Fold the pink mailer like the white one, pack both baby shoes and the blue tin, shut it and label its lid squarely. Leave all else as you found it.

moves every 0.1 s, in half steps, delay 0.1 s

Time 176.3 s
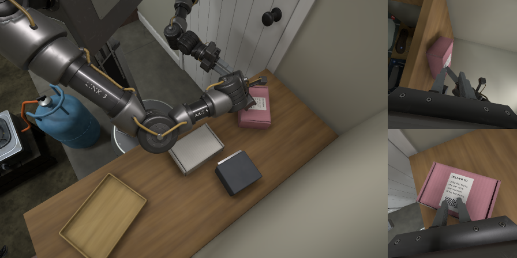C566 R562676355548585524545499411022e481620297 L545666381580521444517402488030e499643480

R489428458 L497488514
R477442435500500500533e488474442 L490480522500500500527
R471452417 L489476528
R471454413500500500520 L489476528500500500522
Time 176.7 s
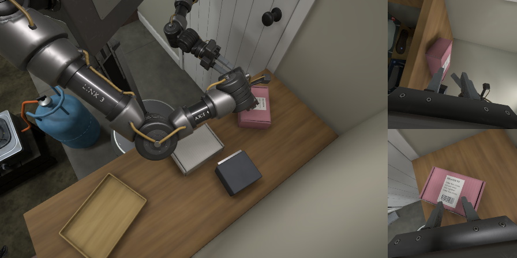C566 R559664345548585524545500411055e479615287 L544663385580521444517402488055e498642484

R471456413 L492476529
R473458421e475458428 L492476526
R482472448e487460447 L494484518e487496517
R492488479 L497494507
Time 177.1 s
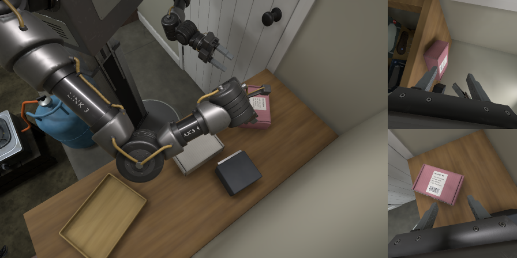C566 R554656329548585524545500411070e474608274 L542658390580521444517402488070e497640489

hold
hold
hold
hold
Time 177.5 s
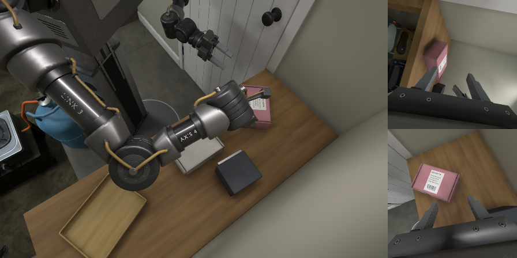C566 R554655328547585524545500411070e474608274 L542658390580521444517402488070e496640489

hold
L497500499
hold
L498500501
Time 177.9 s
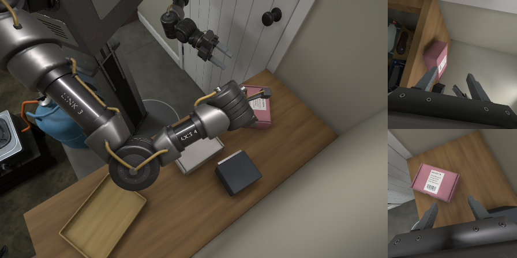C566 R553655328547585524545500411070e474608274 L542658390580521444517402488070e496640489

hold
hold
hold
hold
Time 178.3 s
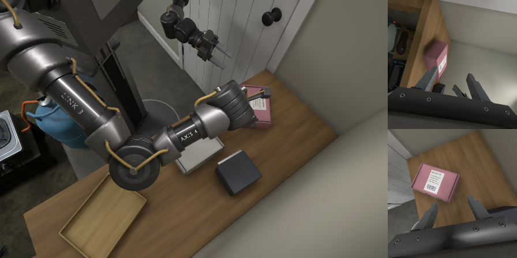C566 R554655328547585524545500411070e474608274 L541658390580521444517402488070e496640489

hold
hold
hold
hold
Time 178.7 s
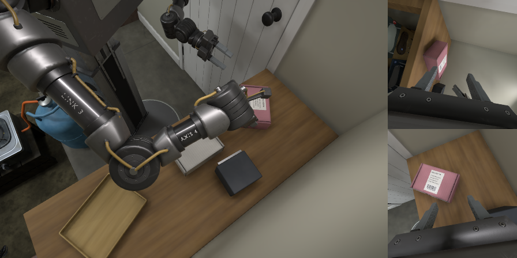C566 R554655328547585524545500411070e474608274 L542658390580521444517402488070e496640489

done
